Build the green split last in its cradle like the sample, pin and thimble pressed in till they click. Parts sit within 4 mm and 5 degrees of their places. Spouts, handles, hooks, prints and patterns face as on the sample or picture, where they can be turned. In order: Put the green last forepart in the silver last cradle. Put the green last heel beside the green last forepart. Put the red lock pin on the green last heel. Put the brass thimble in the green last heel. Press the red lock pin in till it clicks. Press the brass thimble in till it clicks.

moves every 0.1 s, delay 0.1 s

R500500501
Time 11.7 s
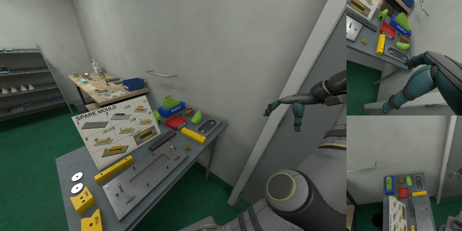C531 R593556333500600500468500595080t513490603i518589604m503590605e559563274

R500498501e500498500
R500494501e500494500
R499487501e500487500
R499479501e501481501
R499472501e503478506
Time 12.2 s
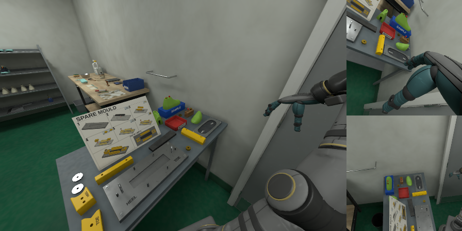C531 R593556333500600500468500595080t513490603i518589604m503590605e559563275

R500468501e505479512
R500470501e503478509
R500473501e502476504
R500475501e500474499
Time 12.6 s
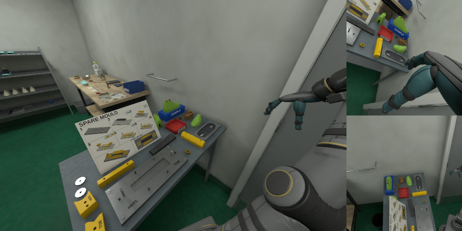C531 R593554333500600500468500595080t513490603i518589604m503590605e560564277

R500475501e500474500
R500474501e500475501
R499474501e501475501
R500474501e501476501
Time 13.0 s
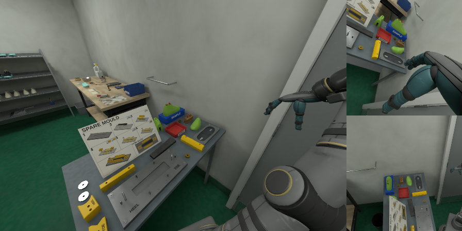C531 R593554333500600500468500595080t513490603i518589604m503590605e560564278

R500475501e500475499
R499474501e500474500
R499475501e499474499
R499475501e500475500
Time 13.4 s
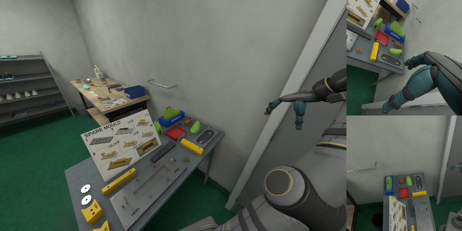C531 R593554333500600500468500595080t513490603i518589604m503590605e561564278

R500476501e500475499
R500478501e498473495
R500482501e494470487
R499489501e495478489
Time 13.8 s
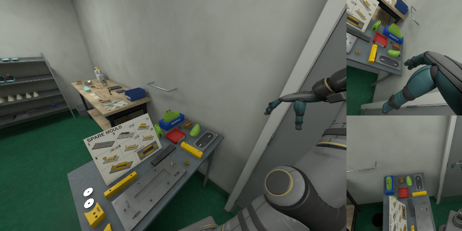C531 R593554333500600500468500595080t513490603i518589604m503590605e560563277

R499495501
hold
hold
hold
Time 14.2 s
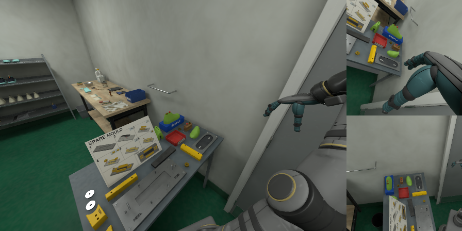C531 R593556333500600500468500595080t513490603i518589604m503590605e559563274

hold
B500500504
B500500515
B500500531
B500500547
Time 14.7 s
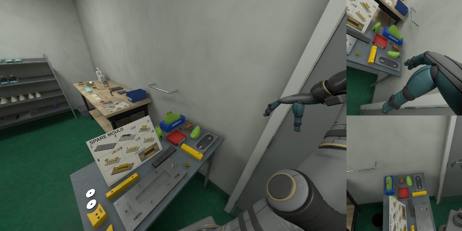C531 R593556333500600500468500595080t513490603i518589604m503590605e559563274

B500500559
B500500568
B500500574
B500500576
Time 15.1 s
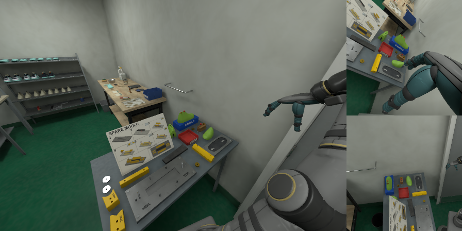C531 R593556333500600500468500595080t513490603i518589604m503590605e559563274

B500500574
B500500568
B500500558
B500500546
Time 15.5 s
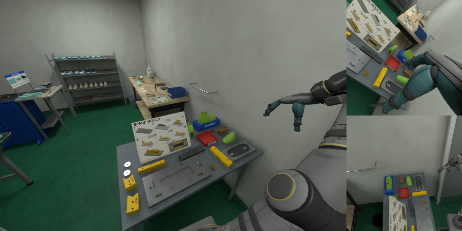C531 R593556333500600500468500595080t513490603i518589604m503590605e559563274

B500500532
B500500516
B501496504
B503488499
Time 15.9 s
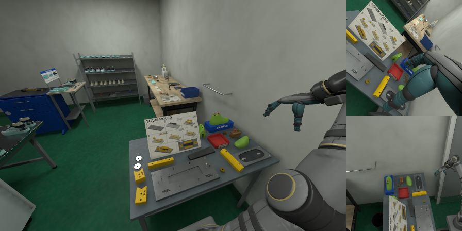C531 R593556333500600500468500595080t513490603i518589604m503590605e559563274

B505477499
B508466499
B510457499
B512449499
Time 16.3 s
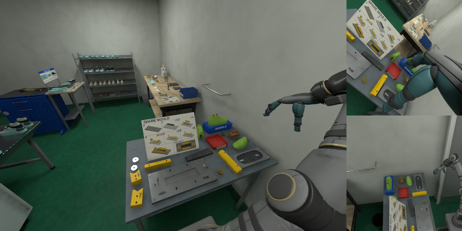C531 R593556333500600500468500595080t513490603i518589604m503590605e560563275

B514442500
B515436500
B516433499
B516431499
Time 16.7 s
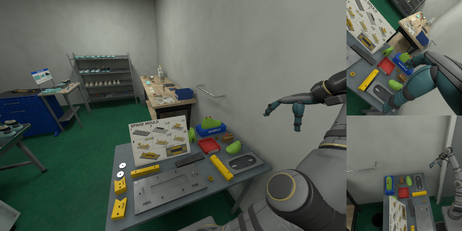C531 R593556333500600500468500595080t513490603i518589604m503590605e560563275

B517430499
B516431499
B515434499
B514440499
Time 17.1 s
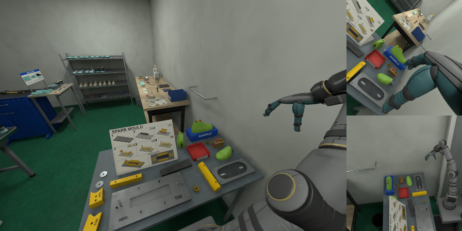C531 R593556333500600500468500595080t513490603i518589604m503590605e559563274

B513446500
B511454500
B509462500
B507472499
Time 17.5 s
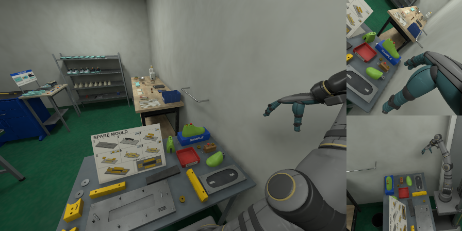C531 R593556333500600500468500595080t513490603i518589604m503590605e559563274

B504482500
hold
hold
hold
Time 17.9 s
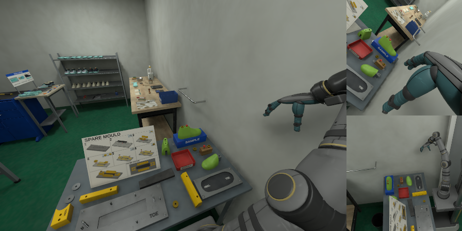C531 R593556333500600500468500595080t513490603i518589604m503590605e558563274

hold
hold
hold
Re496498502
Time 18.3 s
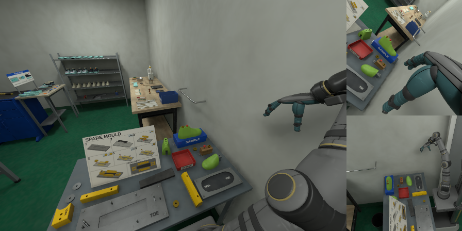C531 R593556333500600500468500595080t513490603i518589604m503590605e559563274

hold
Re491496506
hold
Re491497508
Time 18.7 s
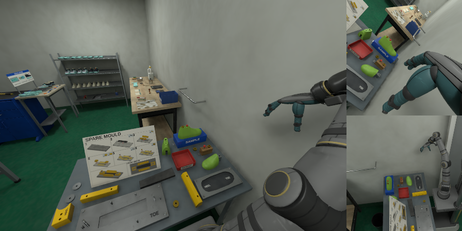C531 R593556333500600500468500595080t513490603i518589604m503590605e558562275

hold
Re492498508
hold
Re493498508
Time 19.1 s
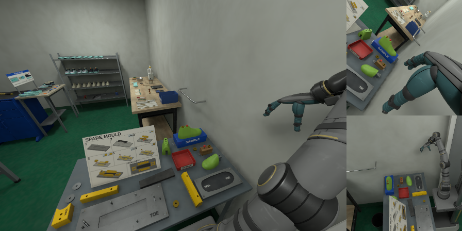C531 R593556333500600500468500595080t513490603i518589604m503590605e555561278

hold
Re494499509
hold
Re495500509
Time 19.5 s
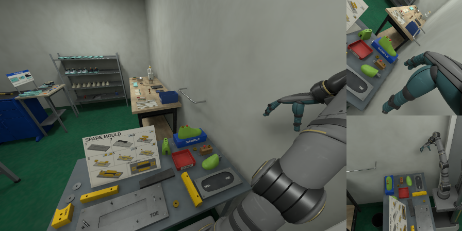C531 R593556333500600500468500595080t513490603i518589604m503590605e553561280

hold
Re496501509
R499502502
R497508505
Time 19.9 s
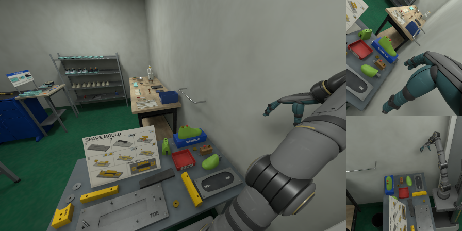C531 R593556333500600500468500595080t513490603i518589604m503590605e552561283

R495515509500503500500
R493523514500509500500
R491528516499515500500
R491528516499520500500
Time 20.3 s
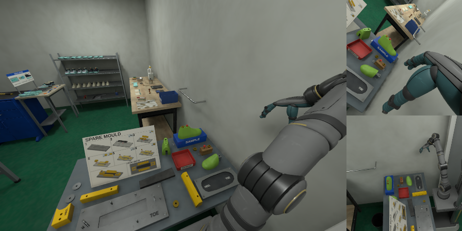C531 R592560336500600500471499596080t513490603i518589604m503590605e545558281

R492526515500522501500
R493524514500524501500
R493523514500524501500
R493523514500524500500
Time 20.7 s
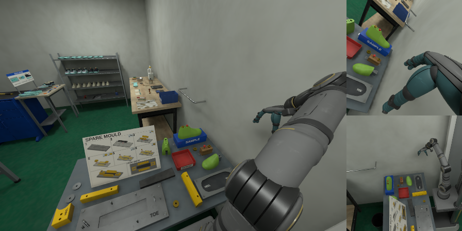C531 R589570341498600500497500600080t513490603i518589604m503590605e535555273

R492522514500524500500
R493523514500524500500
R493523514500524501500
R493523514501524501500
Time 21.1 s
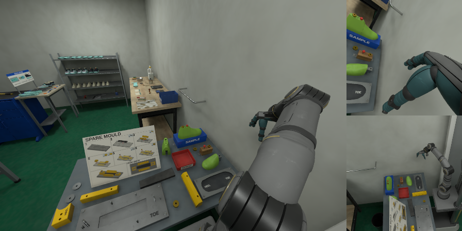C531 R586578345498600500526500596080t513490603i518589604m503590605e530554267

R493522514501524501500
R493522513501524501500
R493523513501524501500
R493523513501524500500
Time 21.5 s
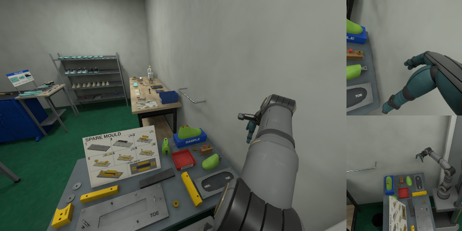C531 R584587350497600502553500585080t513490603i518589604m503590605e527554265

R493523514501524500500
R493523514501524500500
R493523514501524501500
R493523514501524501500
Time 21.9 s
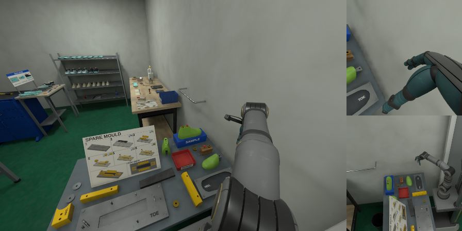C531 R582595354497600504575500566080t513490603i518589604m503590605e526554266

R493523513501524501500
R493523514501524501500
R493524513501524501500
R494523514501524500500
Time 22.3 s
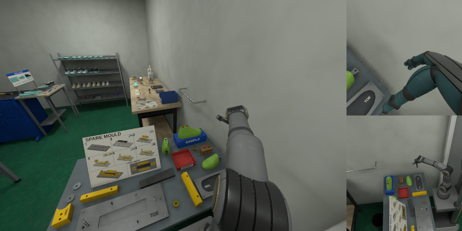C531 R579603359497600506591500541080t513490603i518589604m503590605e528554271

R494523513501524500500
R493523514501524500500
R493524513501524500500
R492523514501524500500
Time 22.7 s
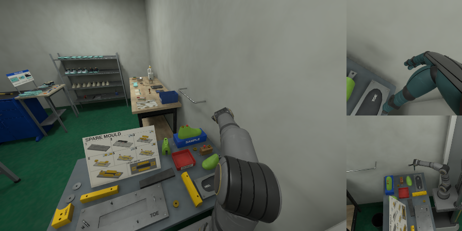C531 R577611363499600507599500513080t513490603i518589604m503590605e531555279

R493523513501524500500
R493523513501524500500
R493524513501524500500
R493523513501524500500
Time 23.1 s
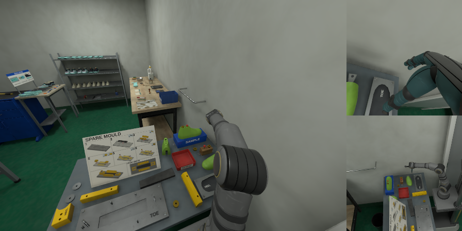C531 R574619368501600508599500484080t513490603i518589604m503590605e535558290

R493523513501524499500
R493523513501524499500
R493524513501524499500
R493524513501524500500
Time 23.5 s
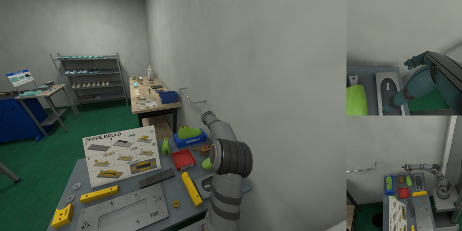C531 R572628372504600509590500455080t513490603i518589604m503590605e537564302

R493524513501524500500
R493523513501523500500
R493524512500523499500
R493525512500523499500
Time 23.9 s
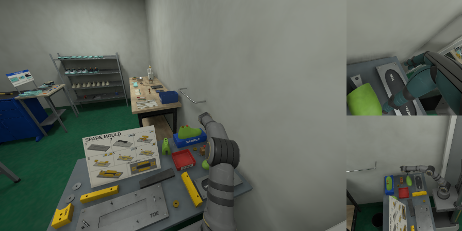C531 R570636377507599508573500431080t513490603i518589604m503590605e537574313

R494527511500523499500
R495530511501521499500
R495531510501516499500
R496528507501510500500
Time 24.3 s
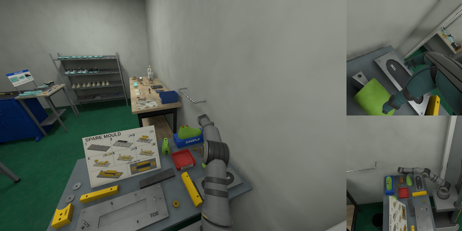C531 R567646381510599506551500414080t513490603i518589604m503590605e538587323

R498520504
R499511502
R500504501500500500500
hold
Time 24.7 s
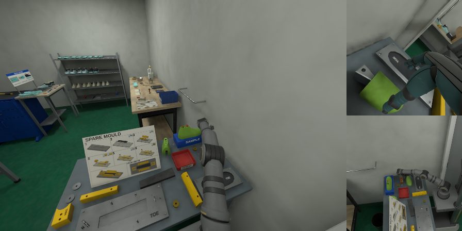C531 R566654383511599505543500410080t513490603i518589604m503590605e538594326

hold
hold
R501505500
R502512500
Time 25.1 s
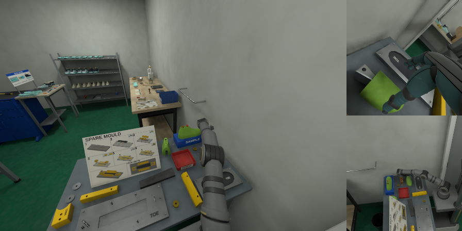C531 R566654383511599505543500410080t513490603i518589604m503590605e538595327

R504524501
R505532501
R504535502
R502532501
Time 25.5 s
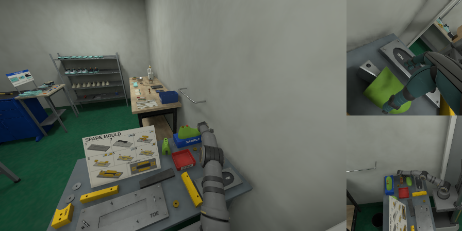C531 R568663383511599505543500410080t513490603i518589604m503590605e538598328

R501527500
R500523500
R500517500
R500513500
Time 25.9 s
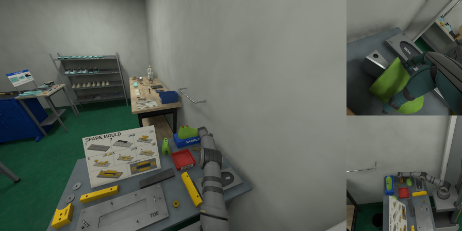C531 R568672383511599505543500410080t513490603i518589604m503590605e538603329

hold
hold
hold
Rt500502501i500498501m500497500
Rt500505501i500495501m500495500
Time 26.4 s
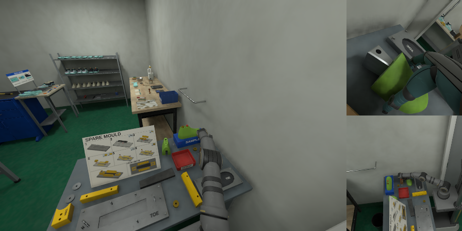C531 R568675383511599505543500410080t513490603i518589604m503590605e538605330

Rm500495500
Rt500506500i500495500m500495500
Rt500506500i500495500m500495500
Rt500505500i500495500m500495500
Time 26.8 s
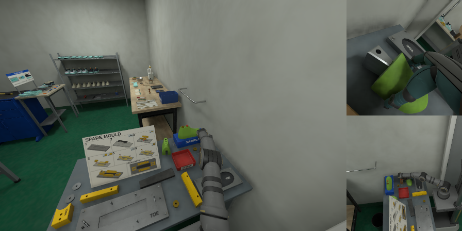C531 R568675383511599505543500410073t513496604i518582605m503583605e538605330

Rt500506500i500495500m500495500
Rt500503500i500499500m500499500
Rt500514501i500493501m500497500
Rt501526500i500485501m500493500
R500499500t501534497i499479500m500489500
R500494500t501532497
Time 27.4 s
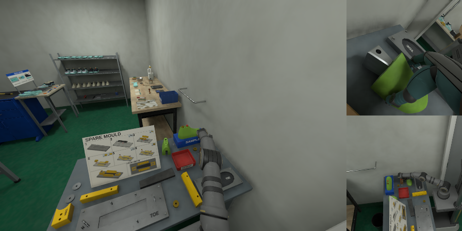C531 R568675383511599505543500410065t513501605i518579606m503581605e538605330

R500487500i499478499m500488499
R500479500500497500500
R500474499500493500500
R500475498500487500500
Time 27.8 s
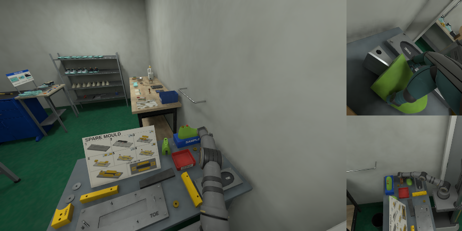C531 R568670383511599505544500410064t513501605i517578606m503580605e538603329

R500479497500483500500e500468488
R500483497500479500500
R501486497500478500500
R501487497500477500500
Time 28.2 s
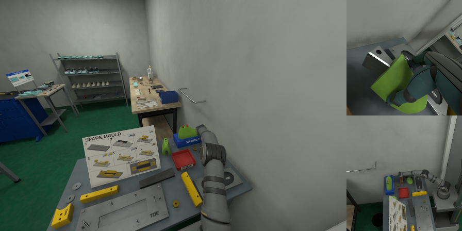C531 R568664383509599508562500422064t512501605i518578606m503580605e538592325

R501487496500477500500
R501487495500476500500
R502488494500477500500
R502488494500477500500
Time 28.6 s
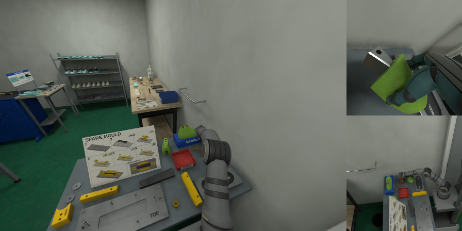C531 R568660381507599510582500443064t512501605i518578606m503580605e537581319

R502489493500477500500
R502489492500477500500
R502490491500477500500
R502491491500477500500
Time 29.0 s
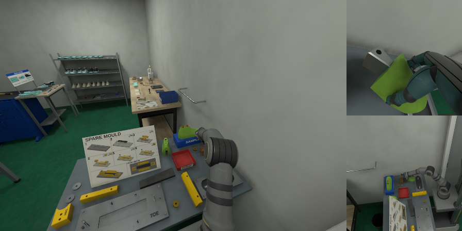C531 R569656379504599512595500468064t512501605i518578606m503580605e536573312

R502492491500476500500
R503493490500476500500
R503493489500477500500t502532496i500480499
R503494489500477500500
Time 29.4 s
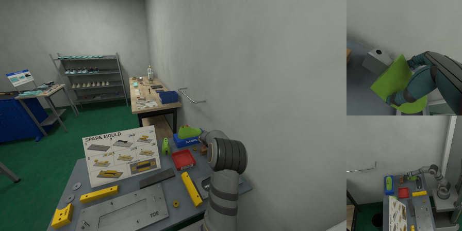C531 R570654376500599512600500497064t512501605i518578606m503580605e536566304

R503495489500477500500
R503496489500477500500
R503497489500477500500
R503498488500477500500
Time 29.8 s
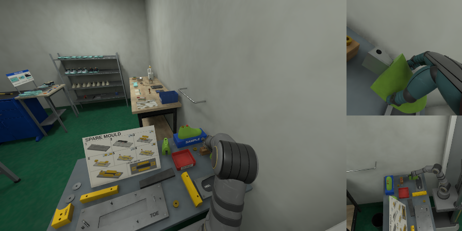C531 R571653372497599512597500525064t513502605i518578605m503580605e536561295

R504498488500477500500
R504498488500477500500
R504498489500477500500
R503499489500477500500
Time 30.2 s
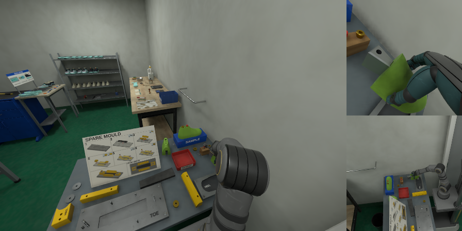C531 R572652367494599511586500552064t513502605i518578605m503580605e536558288

R503500489499477500500
R503500489499477500500
R503501489500476500500
R503501490500477500500
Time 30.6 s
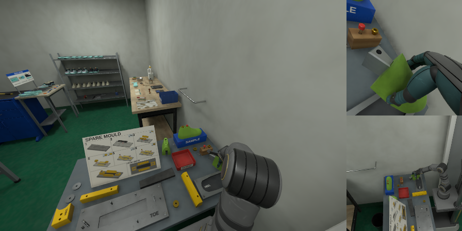C531 R573653363491599508568501574064t513502605i518578605m503580605e537557284

R504501490500478500500
R503502491500478500500
R503502490500477500500
R503502490501476500500
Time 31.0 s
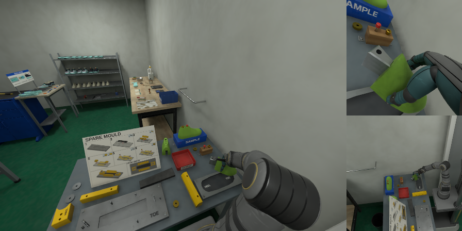C531 R574654360489599505546501589064t513502605i518578605m503580605e546557277

R503502491501476500500
R504503491501476500500
R503504492500476500500
R503506492500476500500
